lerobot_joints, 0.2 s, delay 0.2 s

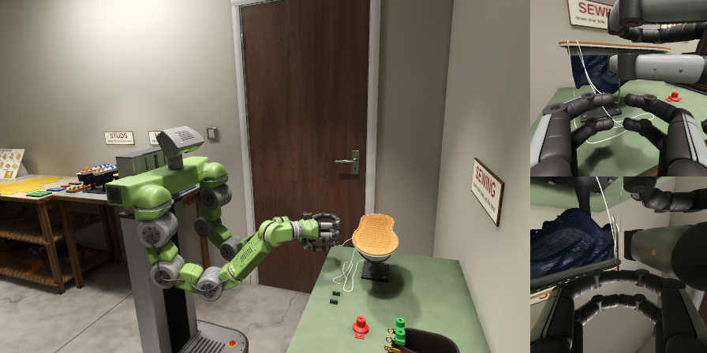R joints -16 6 55 77 44 -60 -92, 679 68 981, 80 60 0, -60 80 0, 0, tips 18 -6 130, 18 6 130, -18 6 130, -18 -6 130. L joints -7 -23 66 84 32 -46 86, 655 73 900, 94 -34 0, -34 -94 0, 12, tips 18 14 131, 18 -14 131, -18 -14 131, -18 14 131. Torso joints 411. Base. Camera 890 -1037 1444, -40 89 -24, 92 40 -5
{"right_j1.pos": -15.9, "right_j2.pos": 5.8, "right_j3.pos": 54.9, "right_j4.pos": 77.2, "right_j5.pos": 43.8, "right_j6.pos": -59.8, "right_j7.pos": -92.0, "right_grip.pos": 0, "right_thumb_x.pos": 18.4, "right_thumb_y.pos": -6.1, "right_thumb_z.pos": 130.2, "right_index_x.pos": 18.4, "right_index_y.pos": 6.5, "right_index_z.pos": 130.4, "right_middle_x.pos": -18.4, "right_middle_y.pos": 5.6, "right_middle_z.pos": 130.2, "right_ring_x.pos": -18.4, "right_ring_y.pos": -6.2, "right_ring_z.pos": 130.1, "left_j1.pos": -6.8, "left_j2.pos": -23.3, "left_j3.pos": 66.5, "left_j4.pos": 84.3, "left_j5.pos": 32.3, "left_j6.pos": -45.8, "left_j7.pos": 85.7, "left_grip.pos": 10, "left_thumb_x.pos": 18.4, "left_thumb_y.pos": 14.1, "left_thumb_z.pos": 130.9, "left_index_x.pos": 18.4, "left_index_y.pos": -14.0, "left_index_z.pos": 130.7, "left_middle_x.pos": -18.4, "left_middle_y.pos": -13.7, "left_middle_z.pos": 130.6, "left_ring_x.pos": -18.4, "left_ring_y.pos": 13.9, "left_ring_z.pos": 130.6, "t1.pos": 411.3, "forward.pos": 0.0, "left.pos": 0.0, "turn_left.pos": 0.0}

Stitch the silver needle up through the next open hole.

{"right_j1.pos": -15.9, "right_j2.pos": 5.9, "right_j3.pos": 54.7, "right_j4.pos": 77.1, "right_j5.pos": 43.8, "right_j6.pos": -59.7, "right_j7.pos": -92.1, "right_grip.pos": 0, "right_thumb_x.pos": 18.4, "right_thumb_y.pos": -3.6, "right_thumb_z.pos": 128.5, "right_index_x.pos": 18.4, "right_index_y.pos": 2.0, "right_index_z.pos": 127.8, "right_middle_x.pos": -18.4, "right_middle_y.pos": 0.2, "right_middle_z.pos": 127.0, "right_ring_x.pos": -18.4, "right_ring_y.pos": -1.0, "right_ring_z.pos": 127.2, "left_j1.pos": -7.5, "left_j2.pos": -19.3, "left_j3.pos": 65.8, "left_j4.pos": 80.4, "left_j5.pos": 31.4, "left_j6.pos": -45.2, "left_j7.pos": 85.9, "left_grip.pos": 10, "left_thumb_x.pos": 18.4, "left_thumb_y.pos": 14.3, "left_thumb_z.pos": 131.0, "left_index_x.pos": 18.4, "left_index_y.pos": -14.3, "left_index_z.pos": 130.9, "left_middle_x.pos": -18.4, "left_middle_y.pos": -13.7, "left_middle_z.pos": 130.7, "left_ring_x.pos": -18.4, "left_ring_y.pos": 13.9, "left_ring_z.pos": 130.7, "t1.pos": 411.3, "forward.pos": 0.1, "left.pos": 0.0, "turn_left.pos": 0.0}
